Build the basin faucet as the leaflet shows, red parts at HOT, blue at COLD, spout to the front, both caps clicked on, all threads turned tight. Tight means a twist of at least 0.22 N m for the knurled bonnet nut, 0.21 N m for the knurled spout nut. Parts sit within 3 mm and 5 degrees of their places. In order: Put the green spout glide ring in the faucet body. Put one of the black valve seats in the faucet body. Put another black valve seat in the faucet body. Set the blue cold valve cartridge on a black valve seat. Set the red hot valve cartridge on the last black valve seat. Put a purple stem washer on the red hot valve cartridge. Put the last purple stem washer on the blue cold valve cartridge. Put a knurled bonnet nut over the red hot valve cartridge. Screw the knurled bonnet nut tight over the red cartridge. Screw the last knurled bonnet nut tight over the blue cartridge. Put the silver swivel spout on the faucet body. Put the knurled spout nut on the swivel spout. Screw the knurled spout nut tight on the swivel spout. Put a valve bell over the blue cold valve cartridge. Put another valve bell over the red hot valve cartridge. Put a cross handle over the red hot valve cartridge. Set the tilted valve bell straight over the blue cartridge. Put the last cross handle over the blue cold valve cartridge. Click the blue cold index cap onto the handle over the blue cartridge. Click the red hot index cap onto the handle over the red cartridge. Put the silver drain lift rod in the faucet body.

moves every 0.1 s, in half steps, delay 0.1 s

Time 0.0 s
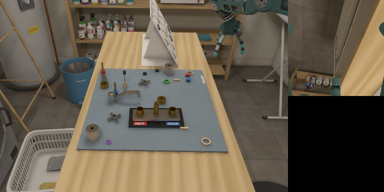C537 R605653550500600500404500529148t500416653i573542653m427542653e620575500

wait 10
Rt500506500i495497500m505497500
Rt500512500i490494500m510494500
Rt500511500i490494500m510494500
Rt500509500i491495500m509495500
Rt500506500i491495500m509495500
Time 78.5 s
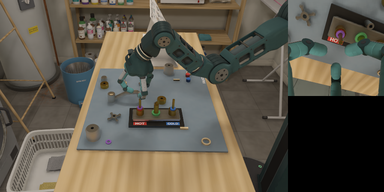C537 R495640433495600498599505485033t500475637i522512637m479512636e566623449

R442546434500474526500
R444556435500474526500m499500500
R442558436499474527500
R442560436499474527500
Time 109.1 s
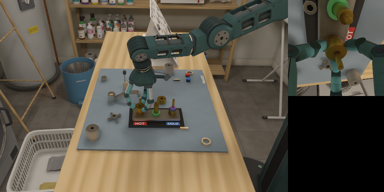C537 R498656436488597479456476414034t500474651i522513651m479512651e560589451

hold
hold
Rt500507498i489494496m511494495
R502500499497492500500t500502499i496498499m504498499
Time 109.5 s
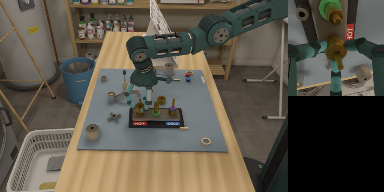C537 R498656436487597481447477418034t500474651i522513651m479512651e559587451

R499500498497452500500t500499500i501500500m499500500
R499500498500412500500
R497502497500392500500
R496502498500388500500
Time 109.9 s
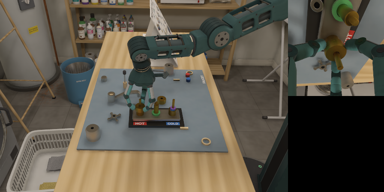C537 R498656436497597476487476404037t500472652i523513652m477513652e561590451

R494500499500388500500
R493500498501390502500
R495500497500390503500t500502499m502499499
R497500497498392501500t500502499
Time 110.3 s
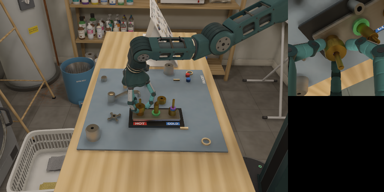C537 R498657436517597482563476426038t500471652i523513651m477513652e563595451

R499500498500392500500
R497500497500398500500t500499501i500500501m499500501
R497500500498438501500t500503499i494497498m505497498
R498500501498486501500t500508498i487493495m511493496
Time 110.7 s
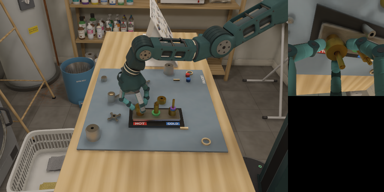C537 R498656436525597498597475492038t500472652i524514652m478513652e564599453

R501500504500542500500t500512496i484491493m515491493
R501500504500588500500
R501500504500606500500
R504500505501608502500
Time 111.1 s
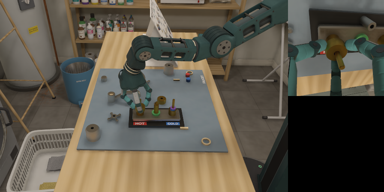C537 R498657436521597488585475453034t500474651i522513652m480512651e564598453

R504500505503608500500
R504500502502610499500
R506500501500610500500
R506500501500608500500
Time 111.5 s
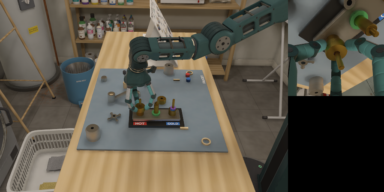C537 R498657436505597477522476405034t500474651i522513652m480512651e562594451

R506500501500608500500
R506500498500602500500t500507497i489494495m510494495
R504500499500562500500t500502499i496498499m504498499
R503500500499514498500t500499500i501500500m499500500
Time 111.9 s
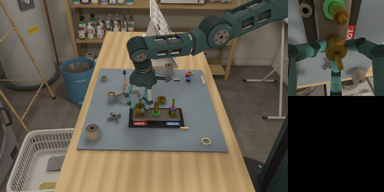C537 R498657436487597480451476416034t500473651i522513651m479512651e560588451

R500500500499458498500
R497500500500412500500
R496500498500392500500
R496500498500388500500
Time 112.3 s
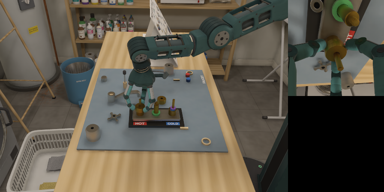C537 R498657436497597476487476404038t500472651i523513652m477513652e560590451

R496498498498388501500m502499499
R496498498498388501500m503498499
R495500497500390503500
R495500497501392502500t500502499
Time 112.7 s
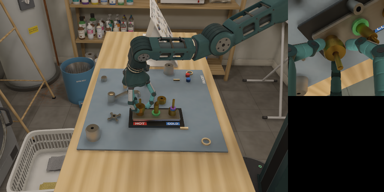C537 R498656436517597482563475426038t500471652i523513652m478513652e563596452

R497500497500392500500t500503499
R496500498498398501500t500501500
R497500500498436501500t500505499i492495497m506496498
R500500503500486500500t500509498i485491494m512493495
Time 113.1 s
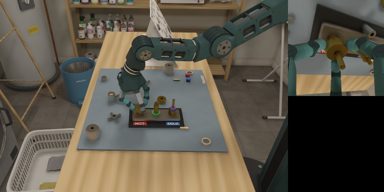C537 R498657436524597498596475490037t500472651i524514652m479512651e564598453

R501500504500544500500t500511496i484491493m514492493
R501500504500588500500
R501500504501606502500
R504500505501608502500
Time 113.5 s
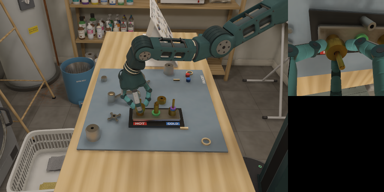C537 R498657436522597488585475453034t500474651i523513652m480512651e564598452

R504500505500608500500
R504500502500610500500
R506500501500610500500
R506500501500608500500
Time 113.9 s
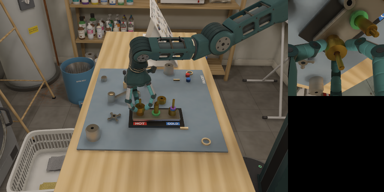C537 R498657436505597476522476406034t500474651i522513651m479512651e563595452

R504500499502608499500
R506500498502600499500
R504500499500562500500
R503500500499522498500
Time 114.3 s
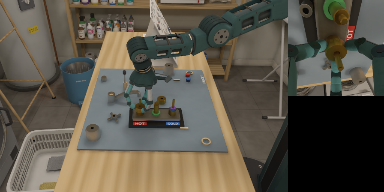C537 R498657436487597480452477416034t500474651i522513651m479512651e560588451

hold
hold
R502500499t500507498i489494496m511493496
R502500499500492500500t500502499i496498499m504498499
